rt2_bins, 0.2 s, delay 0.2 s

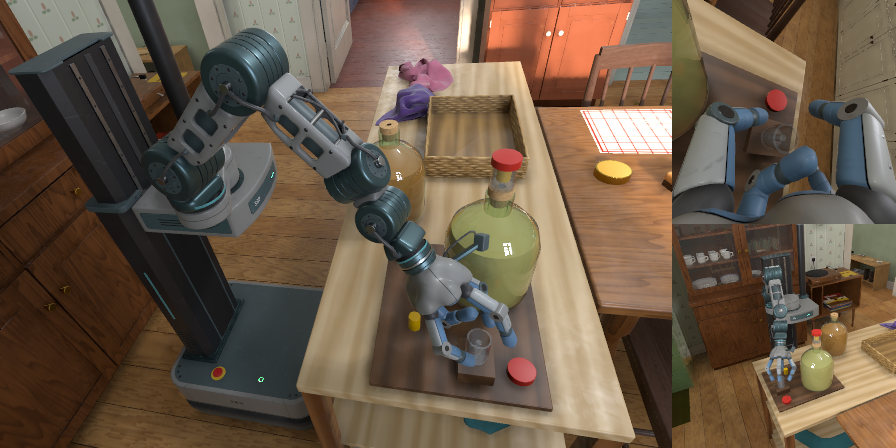R 671 -313 96, 60 -29 -75, -43 -90 0, 64, tips 0 -41 157, 56 0 158, 0 41 158, 24 0 98. Base. Camera 590 -712 705, -23 71 -66, 97 21 -12

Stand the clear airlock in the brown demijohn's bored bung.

0 128 128 127 128 128 128 154 128 128 128 128 128 128 128 128 128 128 128 128 128 128 128
